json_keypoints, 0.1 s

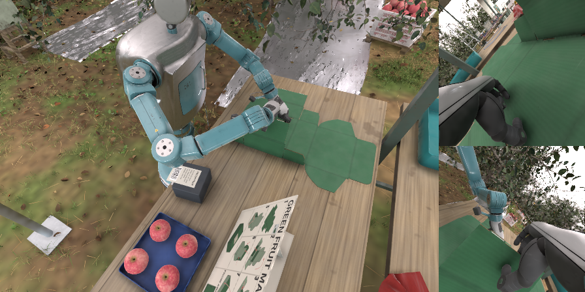R 558 -75 162, 6 33 -94, 17 93 34, 32, tips 15 15 107, 16 78 108, 6 45 75. L 556 93 -1, 2 5 -100, -97 23 -1, 31, tips 16 -16 107, 16 -79 107, 6 -44 74. Base. Camera 698 -720 810, -32 54 -78, 89 44 -6
{"right": {"points": [550.8, -114.6, 274.7, 553.8, -98.9, 153.0, 562.7, -51.0, 170.3], "thumb": [15.2, 14.8, 107.3], "index": [16.0, 78.1, 107.7], "middle": [5.9, 44.7, 75.0]}, "left": {"points": [553.5, 86.7, 119.3, 530.9, 98.4, -0.7, 580.2, 86.8, -0.4], "thumb": [15.9, -15.6, 107.0], "index": [15.8, -78.6, 107.4], "middle": [6.1, -43.8, 74.0]}, "base": [0.0, 0.0, 0.000]}

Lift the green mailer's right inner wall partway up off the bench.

{"right": {"points": [552.2, -90.4, 265.9, 555.1, -72.8, 144.7, 563.8, -26.9, 161.7], "thumb": [16.3, 16.0, 107.0], "index": [16.1, 78.5, 107.3], "middle": [6.0, 43.4, 73.6]}, "left": {"points": [552.5, 85.6, 108.3, 527.5, 97.7, -11.5, 580.1, 85.6, -11.6], "thumb": [21.4, -12.7, 107.0], "index": [14.9, -80.2, 109.3], "middle": [6.1, -43.8, 74.1]}, "base": [0.0, -0.1, 0.000]}
